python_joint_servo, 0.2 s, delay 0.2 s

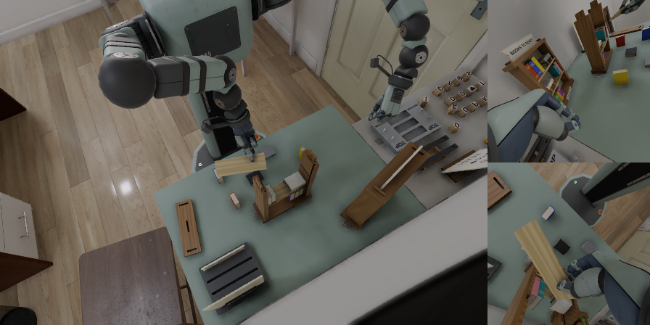R joints 117 8 64 132 61 15 -137, 396 -44 188, 84 -6 -54, -51 26 -82, 1, tips 13 34 105, 20 47 106, 5 47 106, -8 31 49. L joints 122 78 37 96 34 -29 -94, 439 364 142, -17 -25 -95, -82 58 0, 0, tips 12 -31 103, 16 -40 105, 5 -37 57, -8 -35 51. Torso joints 778. Base. Camera 748 -182 891, -44 14 -89, 46 88 -9
right.servo_j([2.050, 0.147, 1.118, 2.304, 1.069, 0.269, -2.398])
right.gripper.move(0.001)
right.move_thumb(0.013, 0.034, 0.105)
right.move_index(0.020, 0.047, 0.106)
right.move_middle(0.005, 0.047, 0.106)
right.move_ring(-0.008, 0.031, 0.049)
left.servo_j([2.122, 1.368, 0.642, 1.668, 0.586, -0.509, -1.640])
left.gripper.move(0.000)
left.move_thumb(0.012, -0.031, 0.103)
left.move_index(0.016, -0.040, 0.105)
left.move_middle(0.005, -0.037, 0.057)
left.move_ring(-0.008, -0.035, 0.051)
torso.move(0.778)
base.move(0.000, 0.000, 0.000)

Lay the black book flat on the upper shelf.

right.servo_j([1.999, -0.305, 1.032, 2.190, 1.259, 0.573, -2.330])
right.gripper.move(0.000)
right.move_thumb(0.015, 0.052, 0.097)
right.move_index(0.018, 0.038, 0.102)
right.move_middle(0.005, 0.038, 0.101)
right.move_ring(-0.008, 0.032, 0.050)
left.servo_j([2.126, 1.367, 0.644, 1.673, 0.591, -0.505, -1.636])
left.move_thumb(0.012, -0.035, 0.102)
left.move_index(0.015, -0.042, 0.104)
torso.move(0.777)
